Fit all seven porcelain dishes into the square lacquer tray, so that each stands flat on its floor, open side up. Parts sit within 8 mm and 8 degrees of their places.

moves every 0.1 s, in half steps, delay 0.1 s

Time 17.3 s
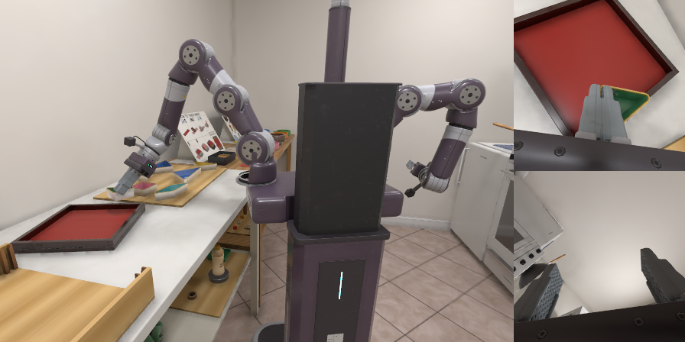C516 R666572517537508593418457536094e651499461 L392573449448569450425491566002e456473470

L502530496
L500536498
L500536500
L502530500
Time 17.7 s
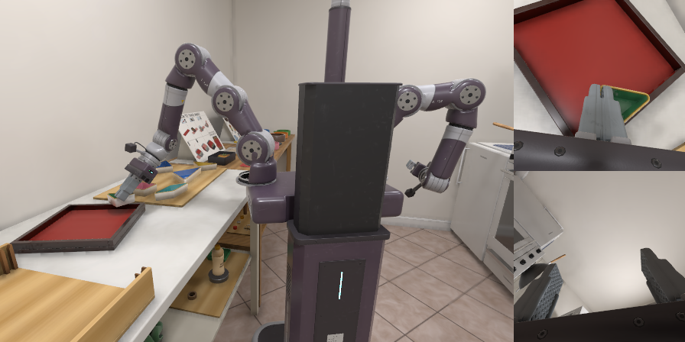C516 R666572517536508593418457536094e651499461 L392578448448569450425491566002e451476471

L502524500
L500516500
hold
hold
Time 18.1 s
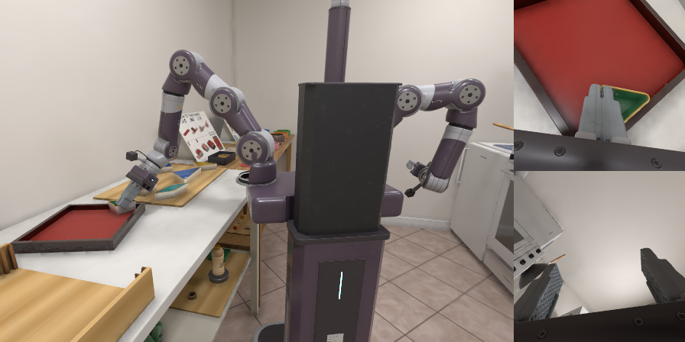C516 R666572517537508593418457536094e651499461 L392584448448569450425491566002e447480472

hold
L502500502498498500512
hold
L500498500500500500500
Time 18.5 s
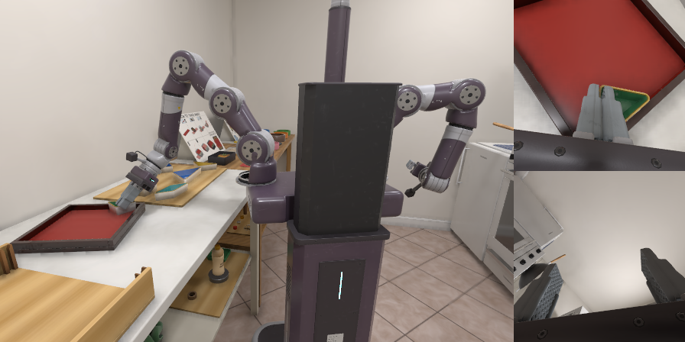C516 R666572517537508593418457536094e651499461 L393584448448569450425491565014e447480472

L500498500
L500492500
L500482502
L501464510
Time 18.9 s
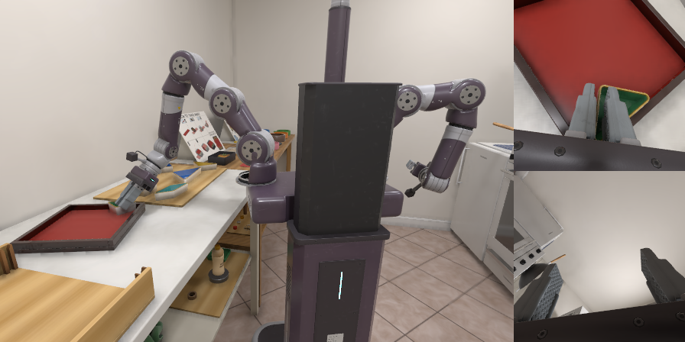C516 R666572517537508593418457536094e651499461 L392584448448569450425491565014e448480472

L501444524
L502444551498504498510
L504466583499506496500
L507486608497506494500
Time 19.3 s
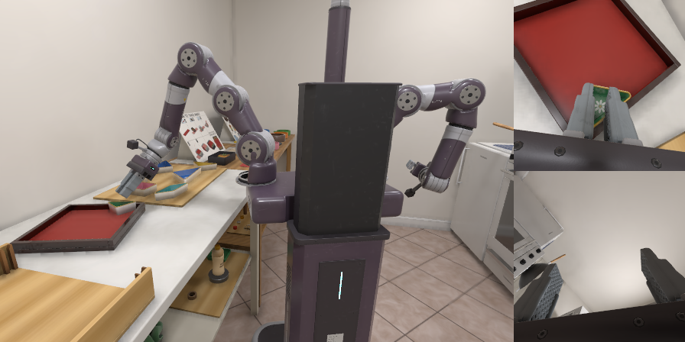C516 R666572517537508593418457536094e651499461 L393574453448569450426491566024e455474473

L508494616497506494500
L510496616499506494500
L512498614499508494500
L514498613499508494500
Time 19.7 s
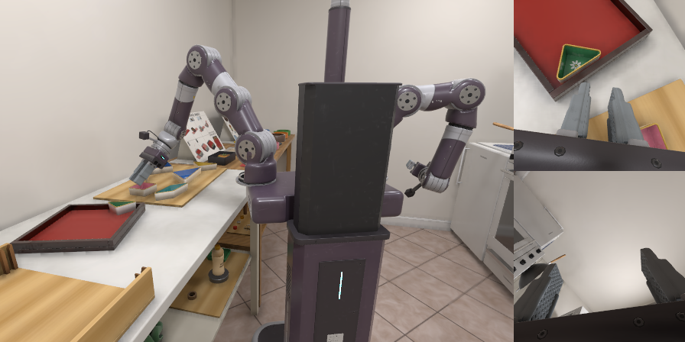C516 R666572517537508593418457536094e651499461 L395572476448570451428496569024e458475484

L516500613499508494500
L518500615499506494500
L520502613497506494500
L522504612497506496500
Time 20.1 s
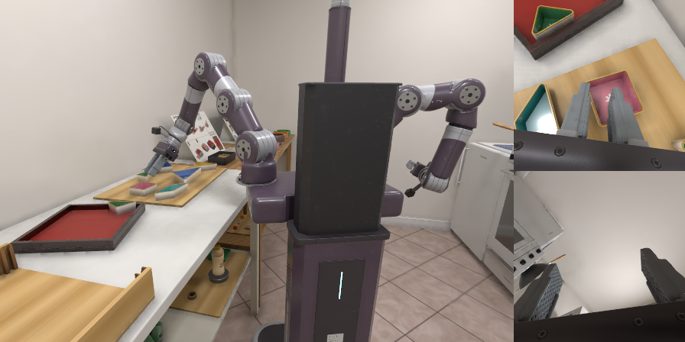C516 R666572517537508593418457536094e651499461 L398572499449572452431500573024e461478496

L524506612499508496500
L528506612499508494500
L530506611499506494500
L531508609499506496500
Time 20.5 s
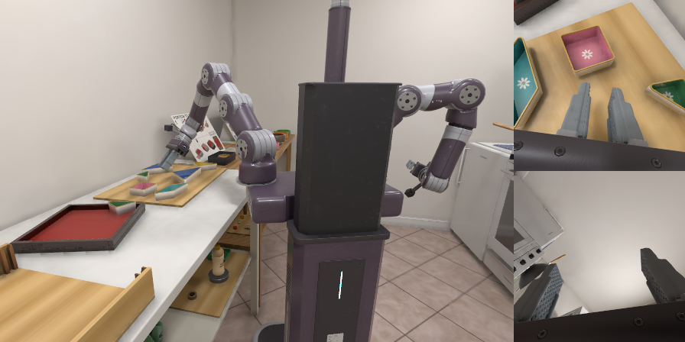C516 R666572517537508593418457536094e651499461 L404572523450572453435504576024e464485508

L533508609499508496500
L533510603499508496500
L532508595499506496500
L527508574499504496500
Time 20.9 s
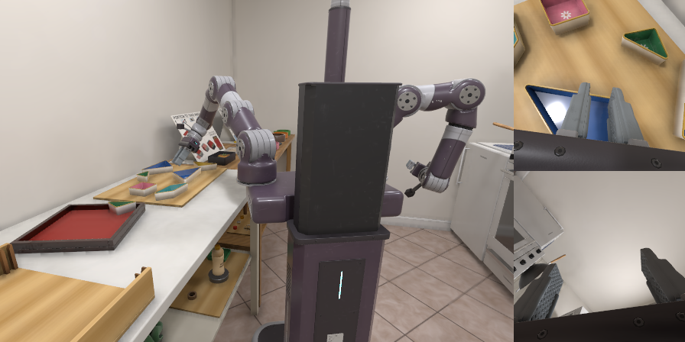C516 R666572517537508593418457536094e651499461 L411574545450573454439508579024e467496520

L518506551
L509504525500502500500
L503500508
hold
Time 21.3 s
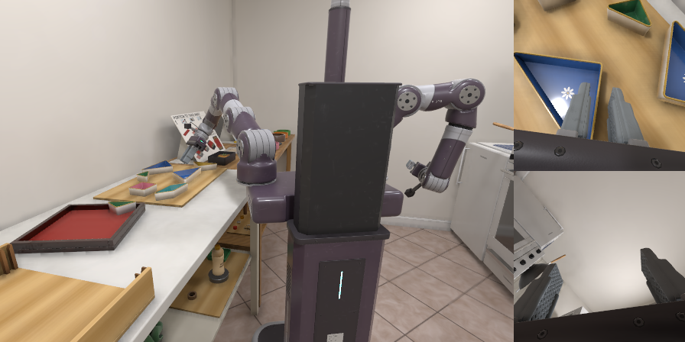C516 R666572517537508593418457536094e651499461 L415575557451574454440510580024e469505526

hold
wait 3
L499500496
hold
L499498496
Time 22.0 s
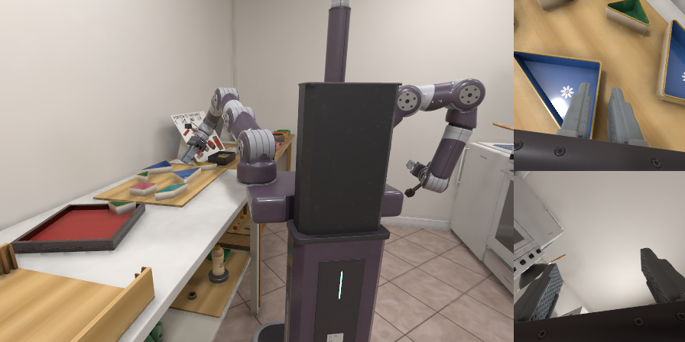C516 R666572517537508593418457536094e651499461 L415575557450574454441509580024e469505526

hold
hold
L495508493
L491518489
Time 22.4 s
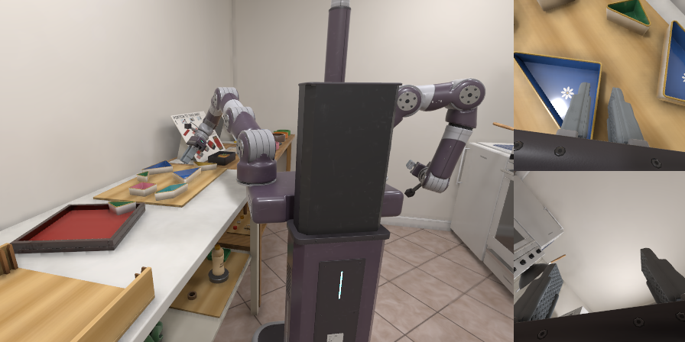C516 R666572517537508593418457536094e651499461 L415575557450574454441509580024e469504526

L486534482
L482542482500498500500
L484538484
L489526489
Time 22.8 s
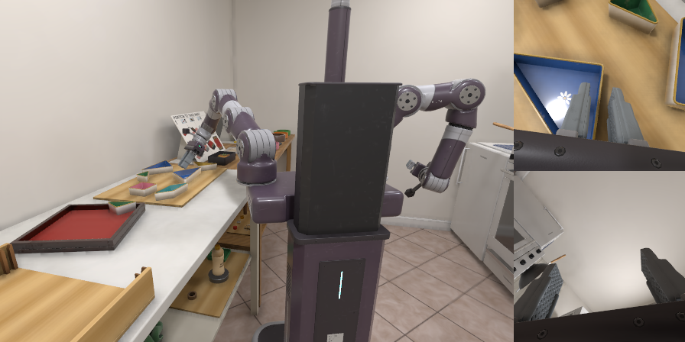C516 R666572517536508593418457536094e651499461 L412583553451573453440510579024e467508526

L495512493
hold
hold
L500498498502500498476
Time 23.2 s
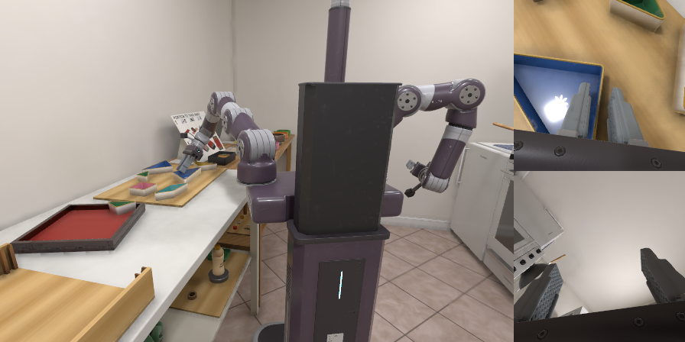C516 R666572517537508593418457536094e651499461 L411585553451573454440510579024e466508526

hold
L498498498500500500500
hold
L500496498
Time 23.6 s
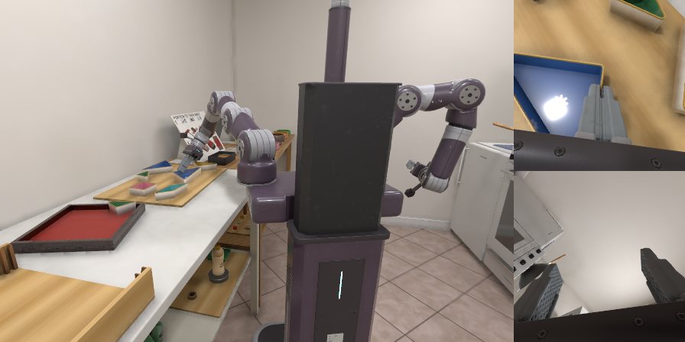C516 R666572517537508593418457536094e651499461 L411585553451574454440509579002e466508526

L500486498
L500470498
L498442498
L497422490
L485424460500498500500
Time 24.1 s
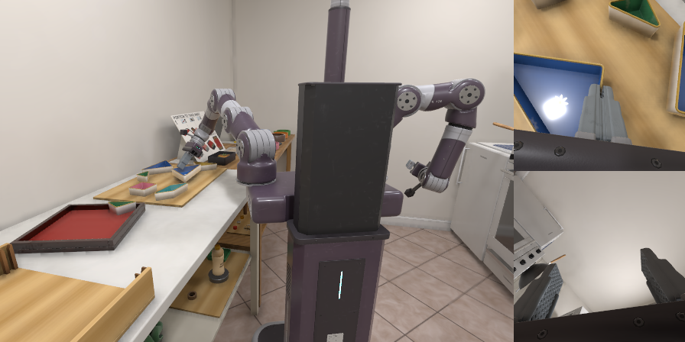C516 R666572517537508593418457536094e651499461 L411579553451574454440509579002e467505525

L473442428500496500500
L464468405498494500500
L461486392498494498500
L464496389498494498500
